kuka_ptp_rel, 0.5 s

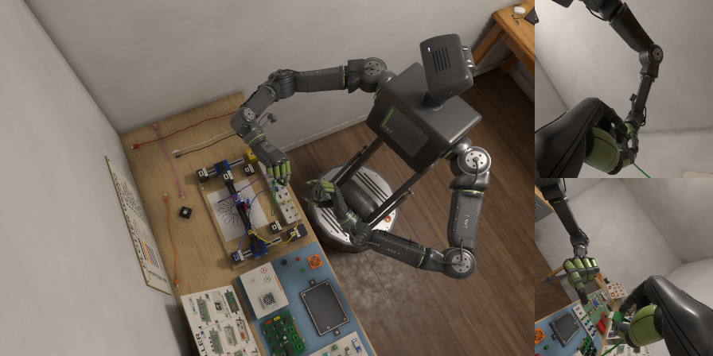R joints 73 41 -47 76 133 -70 -74, 545 -115 358, 24 65 -72, -19 76 62, 4, tips 17 33 124, 16 61 125, 6 44 65, -10 43 58, -22 41 52. L joints 73 40 -88 103 35 33 -26, 485 -51 305, 64 -77 5, 69 55 -47, 14, tips 15 -26 124, 15 -67 125, 7 -43 74, -10 -41 66, -21 -39 59. Torso joints 464. Base. Camera 881 167 1424, -27 -28 -92, -77 64 3

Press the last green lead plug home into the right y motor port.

R: PTP_REL {A1 -0.03, A2 -0.99, A3 -0.79, A4 -1.22, A5 -0.11, A6 0.34, A7 -1.11}
R: GRIP(0.0)
L: PTP_REL {A1 1.93, A2 -5.20, A3 0.80, A4 -8.13, A5 -0.72, A6 3.76, A7 2.38}
L: GRIP(14.5)
